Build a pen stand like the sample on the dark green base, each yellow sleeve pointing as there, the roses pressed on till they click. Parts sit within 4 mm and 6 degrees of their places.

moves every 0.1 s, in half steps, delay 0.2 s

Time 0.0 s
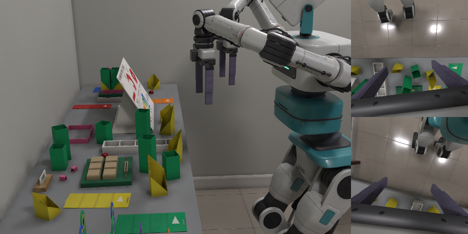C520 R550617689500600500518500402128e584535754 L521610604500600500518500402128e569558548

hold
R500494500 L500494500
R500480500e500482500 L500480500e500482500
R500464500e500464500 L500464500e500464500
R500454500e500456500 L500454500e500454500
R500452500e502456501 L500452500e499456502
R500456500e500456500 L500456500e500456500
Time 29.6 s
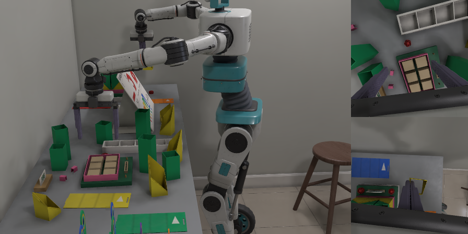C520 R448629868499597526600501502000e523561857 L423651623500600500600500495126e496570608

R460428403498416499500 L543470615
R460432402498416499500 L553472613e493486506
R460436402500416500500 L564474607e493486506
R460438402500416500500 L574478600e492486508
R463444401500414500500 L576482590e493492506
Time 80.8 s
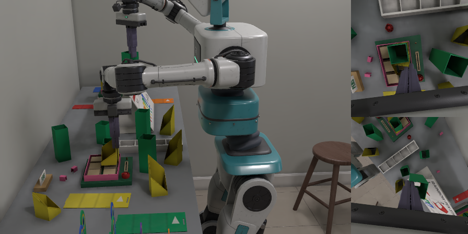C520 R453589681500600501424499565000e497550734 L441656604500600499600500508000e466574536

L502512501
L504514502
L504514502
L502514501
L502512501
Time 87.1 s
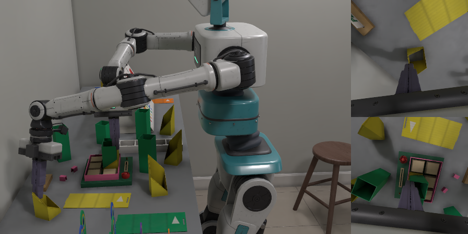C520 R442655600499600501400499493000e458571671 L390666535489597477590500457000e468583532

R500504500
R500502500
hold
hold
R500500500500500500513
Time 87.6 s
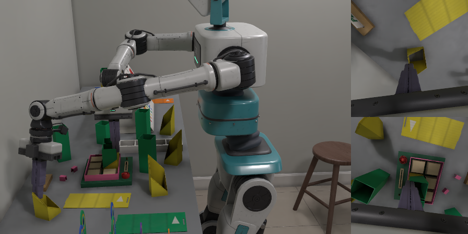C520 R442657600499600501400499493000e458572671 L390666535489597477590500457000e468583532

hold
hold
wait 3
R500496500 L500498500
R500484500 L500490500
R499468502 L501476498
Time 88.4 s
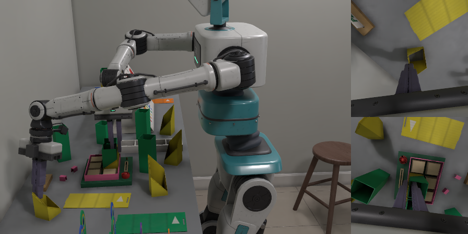C520 R442657600499600501400499493013e458572671 L390666535489597477590500457000e468583532

R499458502 L500462500
R499456508500502500507 L502452501
R494470528501506498500 L505456502500494500500
R487486553499510497500 L513464510500486500500
R481498581498514499500 L525470522500470500500
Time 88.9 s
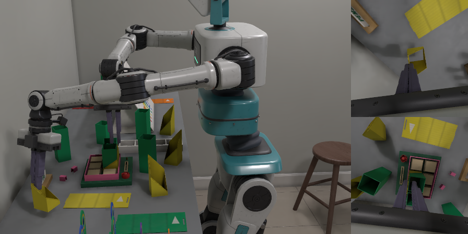C520 R441647603500600501400500495013e458567674 L390656535489597476591500458000e468577529

R476504603500518500500 L541474531500452500500
R473508615500520500500 L556472542501436498500
R471510620500522500500 L565470551501426498500e498476510
R471512625501524498500 L569468557500420500500
R471514625501522498500 L571468558500416500500
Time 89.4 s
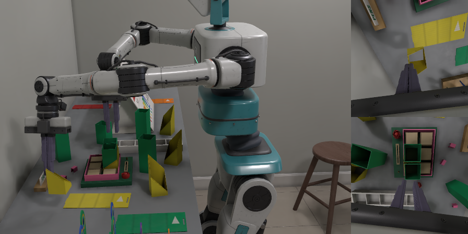C520 R435648631500600500401500512020e463567699 L402648545501597474600500505000e468571529

R472512623500522500500e544502579 L571470558501414498500
R473510619502522501500e545500570 L572472560501416498500
R475506607502520501500e539502555 L572472560501416498500
R477504591500516500500e532500541 L569472561501416498500
R483500567500512500500e523502528 L567474560501416498500
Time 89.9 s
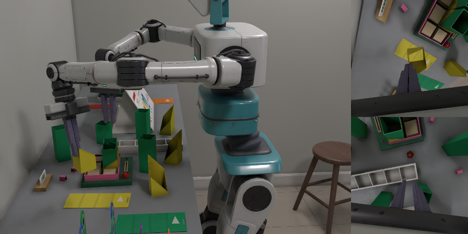C520 R427651663500600499405500532020e475568719 L422640561519597483567500574000e469567527

R489498545503508499500 L564478559500418500500
R494500524 L555484553500428500500
R499502506502502501500 L546490544501440498500
R500500500 L530502531501458498500e506498487
R500498500500500500500 L517520516501476498500e504504491
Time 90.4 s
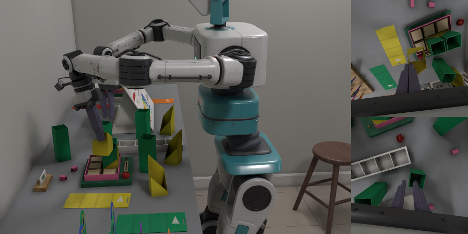C520 R425651674500600500408500539020e479569724 L438635576525597499504501600000e471565521

L508544508501490498500e502516495
L501560503
L500558500
L500542500
L500524500
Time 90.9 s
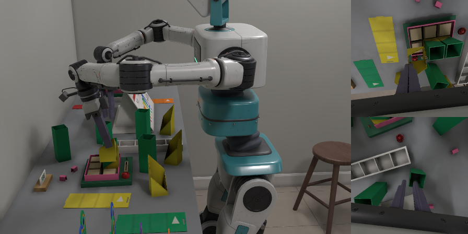C520 R425651674500600500408500539020e479569724 L440646578526596502493500600000e471570521

hold
R500502500
hold
R500502500 L500500500
R500512500 L496506509500498500500
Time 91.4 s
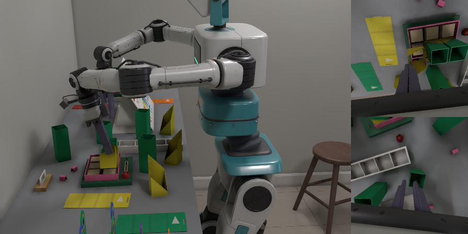C520 R425651674500600500408500539020e479569724 L440649578526596502493500600000e471571521

R501524498e498504499 L494514519
R501534498e495504496 L495520517500498500500
R500536500 L499520508
R502534501 L500518504
R500526500499498502480 L498514505
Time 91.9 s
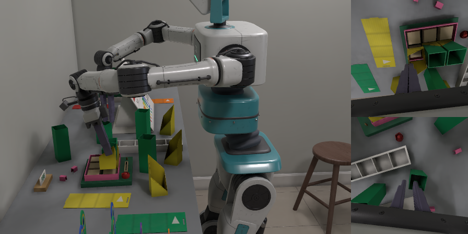C520 R425658674501600500408501539020e478571723 L439653581526596502491500600000e470573524

R500516500 L498516505
R502506501500500500500 L499516502
L502514501
R500500500 L503514499
L503514499
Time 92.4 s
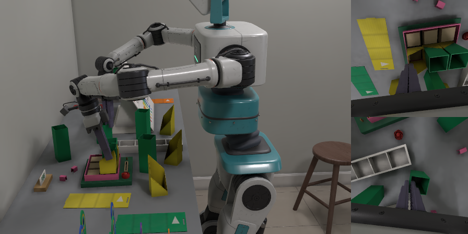C520 R425662674500600500408500538000e478572723 L439657582526597502491500600000e469575525

L503514497
L503514497
L503514499
L500510500
L500506500
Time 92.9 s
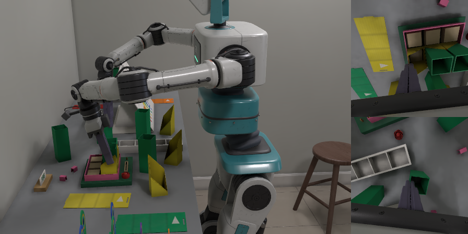C520 R425662674500600500408500538000e478572723 L440660581526596502491500600000e470576525

hold
hold
hold
L500500500500500500513
hold
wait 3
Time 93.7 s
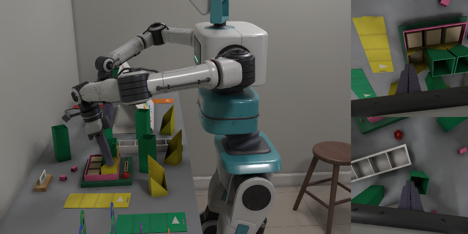C520 R425662674500600500408500538000e478572723 L440661581526597502491500600006e470577525

hold
R500494500 L500492500
R500482500 L500476500
R500464500 L500456500
R500448500 L500442500
R501434492 L502444495
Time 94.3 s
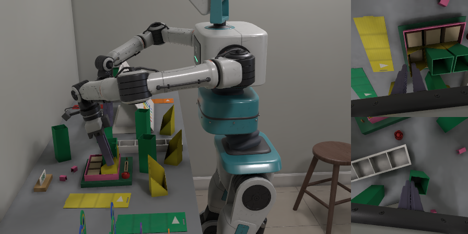C520 R425659674500600500408500538000e478571723 L440658581526597502491500600013e470575524

R504424480500498500500 L506458481499500502500
R509424454500492500500 L515474461500500504500
R517432418500486500500 L527482438500500509500
R523444390501482498500e460466443 L536486413499500513500
R525454380501480498500 L544488395498500514500
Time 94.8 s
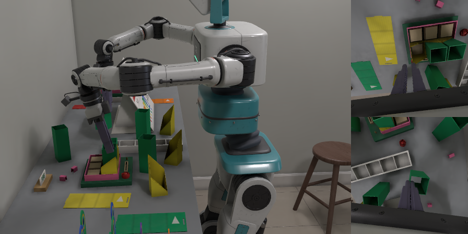C520 R426640667500600499406500534000e476564720 L442646576523597502491500600013e475568514

R525464375500480500500 L548488388500500515500
R526474372500480500500 L548486386499500517500
R527480370500480500500 L546488391497500516500
R527484370498478499500 L540492404497500512500e599498434
R526490372498478499500 L531492426499500508500
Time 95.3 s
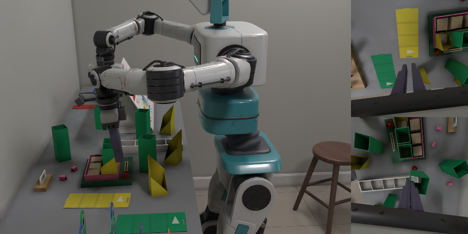C520 R432630637500600500402500518000e466558703 L453643550509600502491499600013e494566490

R525494373499480502500e480494391 L523494449498500505500
R524500382499482502500e490494395 L514496469498500504500
R521504398497484501500e496502411
R515512426498488499500e500506435 L501500498
R508518458498492499500e500510461
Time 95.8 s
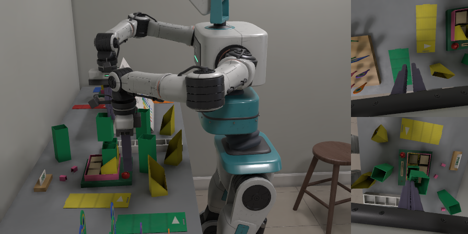C520 R440628599500600501400500497000e460557669 L461641531500600501491499600013e515567478

R503516479
R501508494
R500502500499500502500
hold
hold
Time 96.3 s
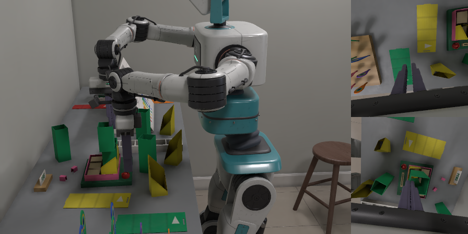C520 R442631590500600500400500492000e460558663 L461641531500600500491500600013e515567479

R500512500
R500524500
R500528500
R500526500
R503526497
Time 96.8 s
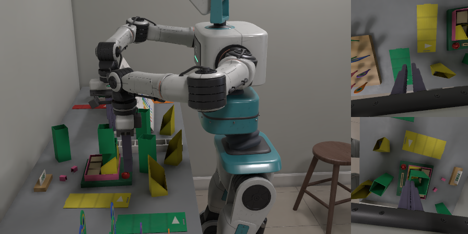C520 R442634591500600500400500492000e459560663 L461641531500600500491500600013e515567479

R507524494
R507522494
R507522494
R504524495
R502526496
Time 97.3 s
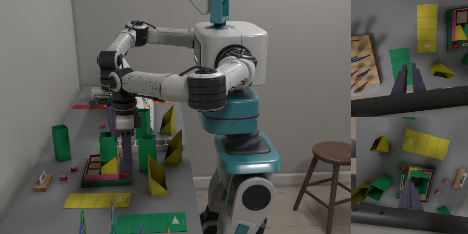C520 R443641590500600500400500492000e459564662 L461641531500600500491500600013e514567479

R500528500
R499528502
R497526503
R494522504
R494520504
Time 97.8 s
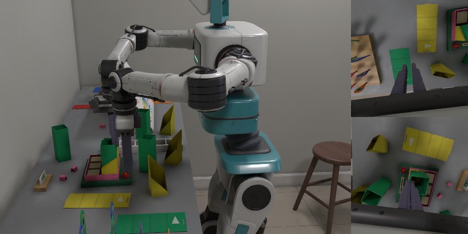C520 R443648589500600500400500492000e459567661 L461641531500600500491500600013e514567479

R497518503
R499518502
R500516500
R500516500
R500514500
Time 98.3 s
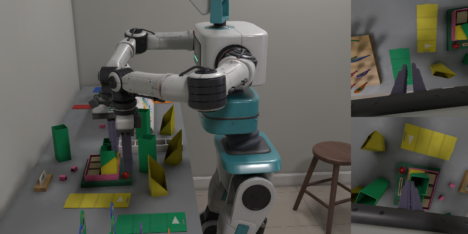C520 R443654590500600500400500492000e459570661 L461641531500600500491500600013e515567479

R500512500
R500510500
hold
hold
hold
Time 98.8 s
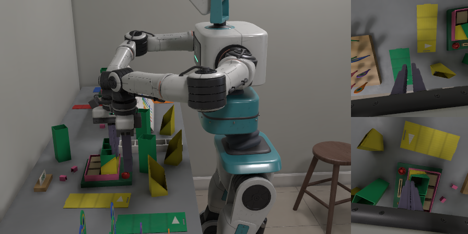C520 R443657590500600500400500492000e459572661 L461641531500600500491500600013e515567479

R500500500500500500513
hold
hold
hold
hold
hold
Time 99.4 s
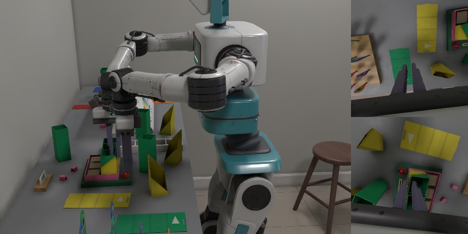C520 R443657590500600500400500492013e459572661 L461641531500600500491500600013e515567479

R500490500
R500474500
R499462502 L503500508500500500507
R501458503 L509500524500498500500
R505462518500502500507 L517500547500496500500
R511474540500504500500 L527500569500494500500
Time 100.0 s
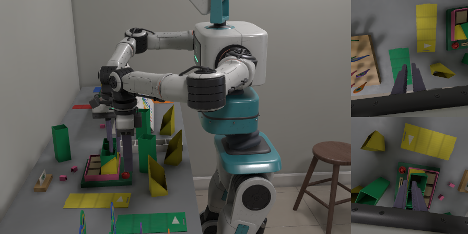C520 R443650590500600500400500492013e459568662 L462641534500600500491500600013e513567479

R516482568500508500500 L535502590500492500500
R524486594501512498500 L542502608500490500500
R528486611501514498500 L543502611500490500500e419482554
R531488619501514498500e524478620 L540502598500492500500e423484560
R534488622501514498500 L531500577501494498500
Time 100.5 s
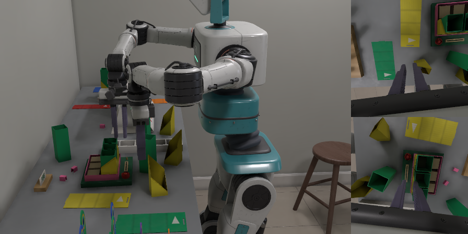C520 R448644610499600500400499501020e460563683 L472642559499600500483500599020e497564489

R533490624501514498500 L521500555501494498500
R533492624501514498500 L512502532
R535492625503514499500 L505500513
R535494625503514499500
R533494624501516498500e594506603
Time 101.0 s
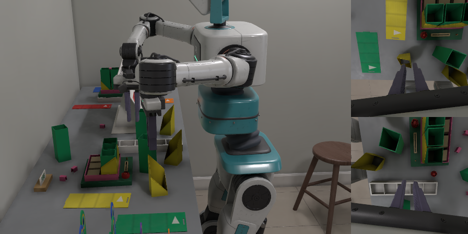C520 R456642640499600499401499513020e470560710 L477642572500600499479501598020e486563498

R530496616501514498500e597508587
R527500602503512499500
R521502581503510499500
R514502558
R509502535501504498500
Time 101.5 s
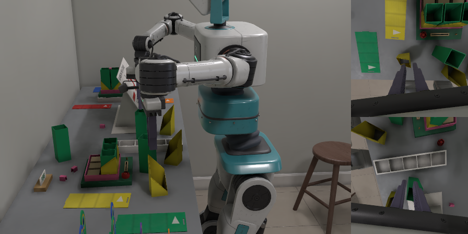C520 R464641672499600499403499526020e499564739 L477642572500600500479500598020e486563498

R502500514
R501500503503500499500
hold
hold
R500514500 L500512500
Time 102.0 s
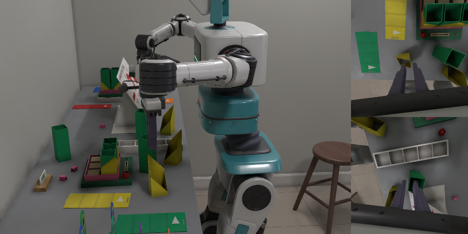C520 R465641677500600500404500527020e503566741 L477642571500600500479500598020e486563498

R500528500 L500524500
R500536500 L500534500
R500538500 L500536500502500501500
R500536500 L500536500
R500530500500502500480 L500536500
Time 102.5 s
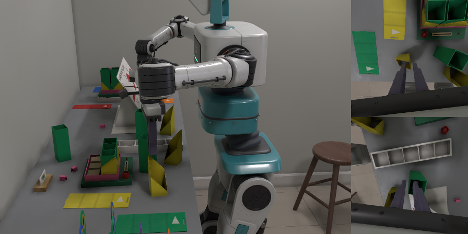C520 R466648677500600500404500527020e502568741 L477648572500600500480500598020e486567498

R500518500 L500534500
L499526502500500500480e494510508
L500516500e496498505
Le499498502
hold
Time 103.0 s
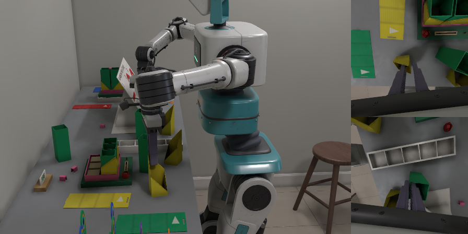C520 R466652677500600500404500528001e501569741 L477656572500600500480500598020e485571499

hold
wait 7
R500498500
R500490500
R500478500 L500498500
R500464500 L500488500
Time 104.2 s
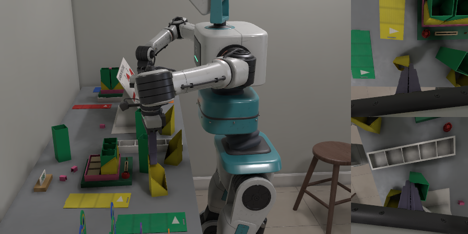C520 R465651677500600500404500528000e501569741 L477656572500600500480500598000e485570499

R500454500 L500476500
R499452497500498500500 L500460500
R497456492e495480496 L497444501500502500500
R489456475501494498500e472472483 L488426503500510500500
R482454457501488498500e452470470 L474414508500526500500
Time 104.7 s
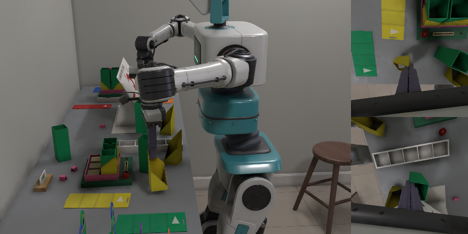C520 R465640676500600500404500527000e502565741 L476647572500600501480499598000e486566498

R473446433500480500500e435462454 L448418519498550499500
R467438417500476500500 L424430528498572499500
R463432410500474500500 L414446532500582500500
R462430407500474500500 L412460531502586501500
R467438417500476500500 L412472531500586500500
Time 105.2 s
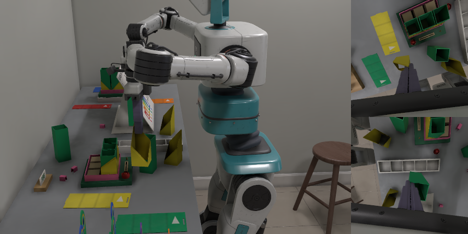C520 R458624657500600501400500509000e485554727 L461627577500600500530500595000e482557505

R472448431497480501500 L412478531499586502500
R479462449497486501500 L412486531501586503500e470502552
R487474466498492499500 L415492530501584503500e471504555
R494486484500496500500 L422500527501576503500e473508556
R497496497 L435508524501564503500e479510548
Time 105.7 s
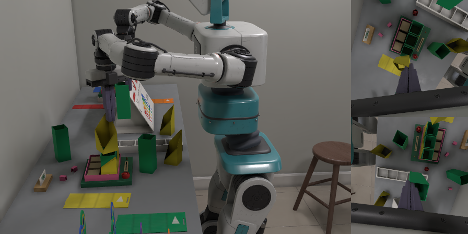C520 R451611640501600500400501493000e474547711 L437621585501600500590499544000e473558520

L453520517499546502500
L472532509499528502500
L488552503501512503500
L496566500
L498560499
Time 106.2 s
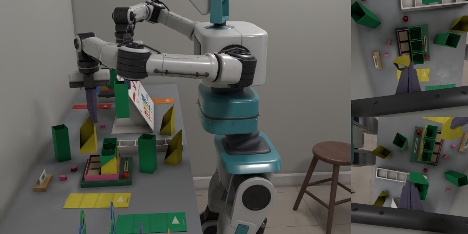C520 R451610640500600500400500492000e474547711 L426628590500600500600500508000e469563528

L498544499
L500524500
hold
hold
hold
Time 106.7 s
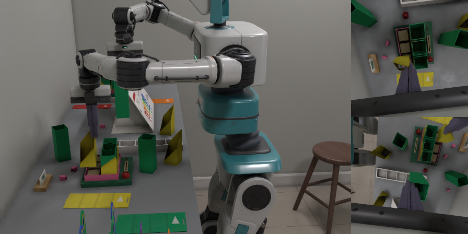C520 R451611640500600500400500492000e474547711 L426638589500600500600500508000e469568527

L511508505
L519516506498500499500
L517520505
L507518503
L506518501
L506516501
